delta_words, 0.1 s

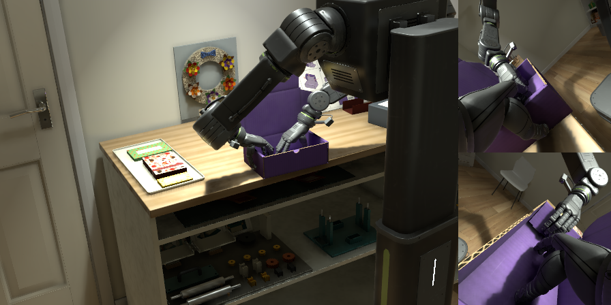R 167 743 1641, -2 100 0, -91 -2 -40, 76, tips 13 -5 104, 18 83 105, 3 84 105, -10 83 102, -23 83 89. L 56 726 1577, 18 98 8, -91 19 -37, 44, tips 13 -13 104, 18 -70 105, 3 -71 105, -10 -70 102, -23 -68 92. Base. Camera 1597, -3 40 92, 100 7 0

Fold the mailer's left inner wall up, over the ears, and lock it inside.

R right 3 down 6 tipright 1 close 2t500499500i499501500m501495502r500499500l500501499 L left 4 down 2 near 1 tipnear 1 tipleft 2 close 9t500495500i499506500m500504500r500501500l500503500 B500500500
